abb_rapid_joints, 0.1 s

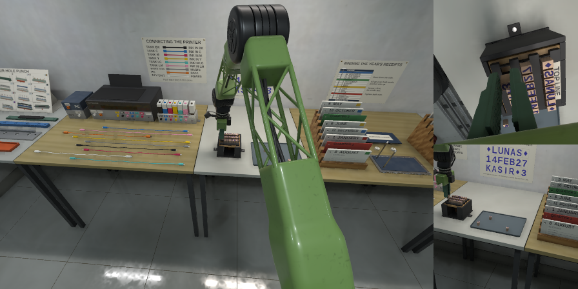R joints -16 47 93 1 39 -74, 895 237 109, 0 1 -100, 100 -1 0, 13. Torso joints 643. Base. Camera 25 201 794, 76 5 -64, 7 -100 0
MoveAbsJ [-15.7,47.4,93.2,0.6,39.2,-74.3], vmax, fine, tool0;
g_MoveTo 12.7;
Set_torso [643.3];
Set_base [0.0,0.0,0.0];

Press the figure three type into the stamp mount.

MoveAbsJ [-15.8,47.9,93.5,0.5,38.4,-74.2], vmax, fine, tool0;
g_MoveTo 0.0;
